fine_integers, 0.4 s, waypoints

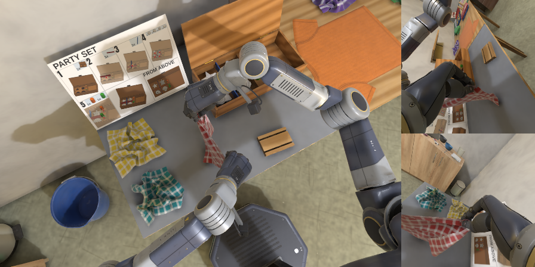R 564 62 268, 4 20 -98, 13 97 20, 0, tips 15 38 125, 24 48 125, 8 49 127, -10 43 56, -22 42 51. L 400 33 198, 45 -1 -89, -17 98 -10, 0, tips 15 -41 125, 24 -51 126, 5 -49 126, -10 -43 56, -22 -42 51. Base. Camera 303 173 946, 29 -14 -95, -47 -88 -1
56426,6218,26800,2099,30892,3165,0,1501,3787,12545,2441,4819,12507,826,4900,12660,-1009,4311,5590,-2196,4200,5089,39981,3349,19840,-2549,26642,-790,0,1480,-4065,12524,2375,-5072,12587,451,-4861,12584,-967,-4291,5588,-2179,-4168,5089,0,0,0

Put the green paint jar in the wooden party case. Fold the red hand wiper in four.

56359,5523,25973,183,31158,2677,0,1652,5737,11846,2153,4033,12178,571,3975,12172,-1000,4269,5588,-2133,4110,5144,38422,2354,22617,-2680,28290,-1451,0,1682,-5873,11874,2108,-4116,12271,490,-4081,12151,-976,-4314,5572,-2146,-4169,5089,-5,15,1
